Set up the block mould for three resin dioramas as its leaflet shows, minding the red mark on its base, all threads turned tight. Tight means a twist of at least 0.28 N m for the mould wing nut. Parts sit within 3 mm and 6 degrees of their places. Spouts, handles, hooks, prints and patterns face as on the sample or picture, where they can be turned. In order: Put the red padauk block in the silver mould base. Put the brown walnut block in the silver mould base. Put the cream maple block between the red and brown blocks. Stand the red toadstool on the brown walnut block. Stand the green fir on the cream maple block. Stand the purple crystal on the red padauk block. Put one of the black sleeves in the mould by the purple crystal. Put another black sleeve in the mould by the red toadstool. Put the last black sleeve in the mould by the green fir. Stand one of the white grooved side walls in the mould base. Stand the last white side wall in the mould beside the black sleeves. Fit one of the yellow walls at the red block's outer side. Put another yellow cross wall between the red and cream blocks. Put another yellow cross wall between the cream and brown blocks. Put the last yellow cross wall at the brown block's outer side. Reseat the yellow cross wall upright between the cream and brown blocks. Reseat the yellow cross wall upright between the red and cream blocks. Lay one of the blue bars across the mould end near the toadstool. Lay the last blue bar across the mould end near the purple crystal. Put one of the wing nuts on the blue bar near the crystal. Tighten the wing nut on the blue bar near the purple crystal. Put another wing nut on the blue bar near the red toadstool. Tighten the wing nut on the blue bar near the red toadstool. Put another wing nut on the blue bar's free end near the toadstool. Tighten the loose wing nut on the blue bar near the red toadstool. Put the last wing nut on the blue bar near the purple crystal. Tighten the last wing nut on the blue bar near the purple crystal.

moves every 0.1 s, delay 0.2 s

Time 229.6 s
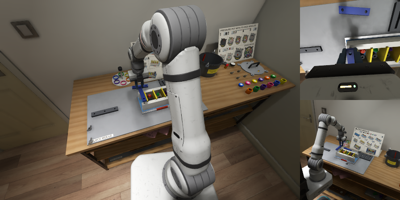C551 R482635387500600500595500530023e512525316

R500505500
R500505499
R500505499
R500504500
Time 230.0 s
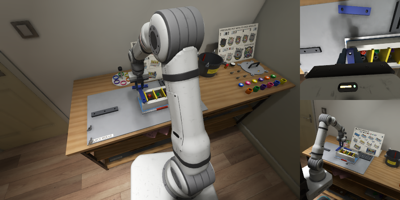C551 R482638387500600500595500530023e512526317

R500504500
R500505500
R500505499
R500505500
